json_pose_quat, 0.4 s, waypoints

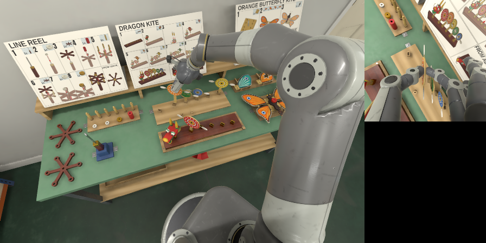R 406 590 184, -12 48 -87, 91 39 10, 0, tips 0 -14 174, 30 97 175, 0 9 176, -30 108 171. Base. Head 40 59. Camera -7 201 782, 39 33 -86, 64 -77 0
{"arm": {"position": [0.406, 0.590, 0.184], "rotation": [0.184, -0.522, -0.814, -0.176], "gripper": 0.000, "thumb": [0.000, -0.014, 0.174], "index": [0.030, 0.097, 0.175], "middle": [0.000, 0.009, 0.176], "ring": [-0.030, 0.108, 0.171]}, "base": [0.000, 0.000, 0.000], "head": [0.693, 1.033]}

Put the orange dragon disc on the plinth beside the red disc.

{"arm": {"position": [0.393, 0.503, 0.203], "rotation": [0.168, -0.572, -0.781, -0.186], "thumb": [0.000, -0.003, 0.169], "index": [0.030, 0.094, 0.177], "middle": [0.000, -0.008, 0.168]}}
